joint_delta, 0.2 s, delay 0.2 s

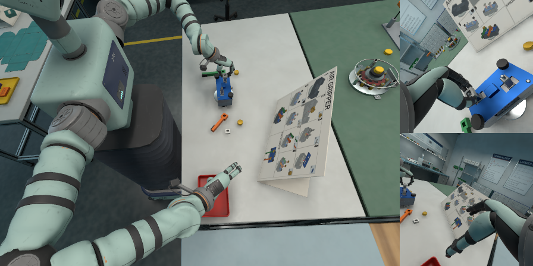R joints 109 105 -142 123 -138 -17 -107, 387 -307 1086, 14 50 -85, 88 32 34, 81, tips 13 -10 103, 18 89 104, 3 90 105. L joints 55 63 -71 121 56 -82 104, 446 196 977, 0 0 -100, -100 0 0, 18, tips 12 -22 104, 17 -52 106, 3 -53 105. Torso joints 359. Base. Camera 381 -484 1714, -8 46 -88, 99 -4 -12

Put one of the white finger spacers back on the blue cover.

L477485493477466524493485t501489497i500507498m500503499 B500500500
